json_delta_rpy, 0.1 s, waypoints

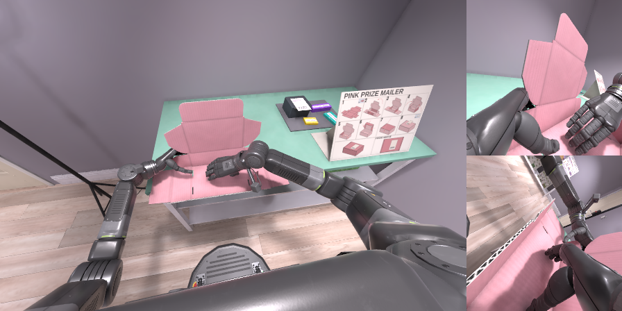R 426 -34 814, 35 3 -94, -2 100 2, 96, tips 15 -14 122, 21 107 123, 4 107 125, -13 107 122, -28 104 102. L 490 89 862, -13 -88 -45, -88 31 -35, 75, tips 15 -2 125, 21 -91 125, 4 -92 126, -12 -93 122, -27 -95 107. Base. Head -10 50. Camera 81 -12 1390, 61 -11 -79, -17 -98 1

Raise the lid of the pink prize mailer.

{"right": {"position": {"x": -1.8, "y": -2.6, "z": -10.6}, "rotation": {"roll": -0.6, "pitch": 0.2, "yaw": 0.1}, "grip": 0.96, "thumb": {"thumb_x": 4.9, "thumb_y": 10.7, "thumb_z": 3.2}, "index": {"index_x": 1.0, "index_y": -15.6, "index_z": 3.8}, "middle": {"middle_x": 0.0, "middle_y": 0.3, "middle_z": 0.2}, "little": {"little_x": -0.4, "little_y": -0.3, "little_z": -0.1}}, "left": {"position": {"x": -3.4, "y": -4.2, "z": -16.4}, "rotation": {"roll": 2.1, "pitch": -4.6, "yaw": -0.4}, "thumb": {"thumb_x": 0.1, "thumb_y": 0.2, "thumb_z": 0.0}, "index": {"index_x": 0.3, "index_y": 1.5, "index_z": -0.2}, "middle": {"middle_x": 0.1, "middle_y": 0.1, "middle_z": 0.0}, "ring": {"ring_x": 0.0, "ring_y": 0.2, "ring_z": 0.0}, "little": {"little_x": -0.6, "little_y": -0.3, "little_z": -0.7}}, "base": {"forward": 0.1, "left": -0.3, "turn_left": 0.0}, "head": {"pan": 0.7, "tilt": -0.3}}
